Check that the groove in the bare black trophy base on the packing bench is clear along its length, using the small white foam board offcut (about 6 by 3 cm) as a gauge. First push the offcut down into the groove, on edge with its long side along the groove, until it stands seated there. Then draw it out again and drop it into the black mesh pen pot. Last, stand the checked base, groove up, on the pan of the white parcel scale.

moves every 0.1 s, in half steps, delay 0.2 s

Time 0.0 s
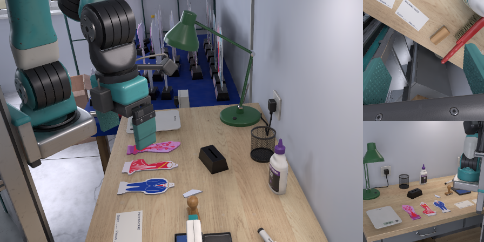C528 R470578383500600500572500430094e424489432

hold
R502504505497498501500
R505512516495494502500
R512524533490488502500
R519536547486480502495
R525544562480476503500
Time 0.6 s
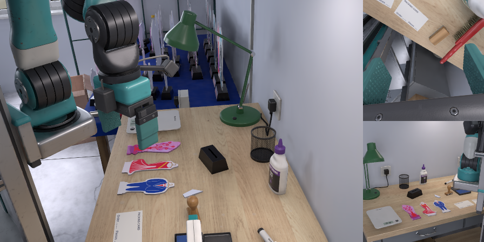C528 R471580385499600497574499432094e424489433

R527550570478474504500
R529550571478472504500
R529552571478472504496
R529552571476472503500
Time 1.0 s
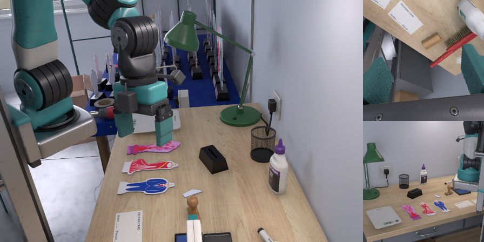C528 R476589398498599483584492447089e426489437

R529552571476472503500
R531552572478472504500
R531552572479472503496
R528552573479472503500
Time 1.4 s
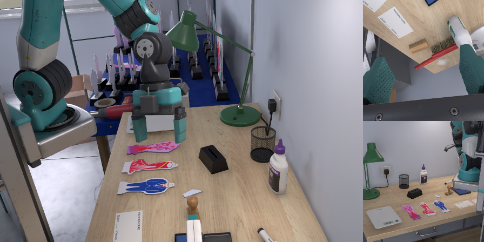C528 R482600413501594466594487468085e436491443

R529550571478474504500
R530554569478474504500
R529556566478472504496
R527562565478472504500
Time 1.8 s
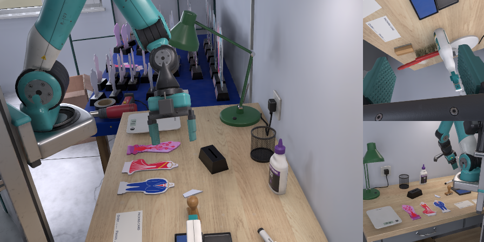C528 R489611428506587451599487489081e452498454

R527568563478472504500
R524576555478472504500
R523584548478472504500
R516592535480474503500
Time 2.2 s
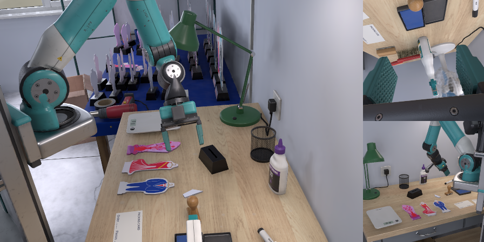C528 R494625441515578440599490511077e465511472

R510598521483476503500
R505598507483478503500
R504592502486482502500
R500576500488486501500
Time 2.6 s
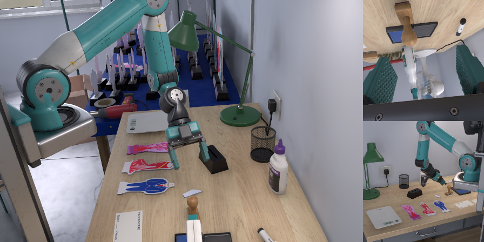C528 R498645448524570432595496530077e475534490

R500554500493490501500
R500528500497494501500
hold
hold
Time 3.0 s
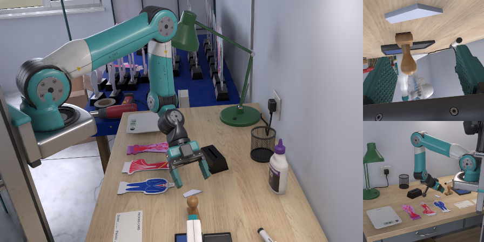C528 R498659448530565430592499539077e479554497

R500500500500500500500
hold
R500502500500500500497
R500510500
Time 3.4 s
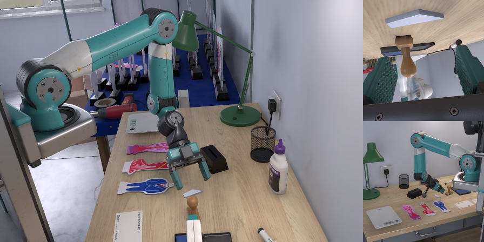C528 R498659447530565430592500540077e479556498

R500522500500500500496
R500532500500500500496
R501536498
R502530501
